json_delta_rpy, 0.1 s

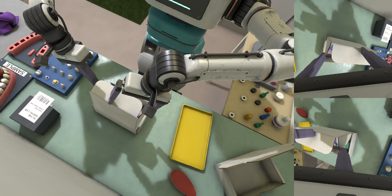R 512 -129 984, -1 44 -90, 3 -90 -44, 0. L 529 34 1010, 14 -30 -94, 38 -86 33, 128. Camera 705 143 1541, -39 -13 -91, -49 87 9

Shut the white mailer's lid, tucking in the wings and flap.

{"right": {"position": {"x": -8.9, "y": -0.7, "z": -7.9}}, "left": {"position": {"x": -10.8, "y": 0.4, "z": -6.5}, "rotation": {"roll": -1.3, "pitch": -0.8, "yaw": -1.3}}}
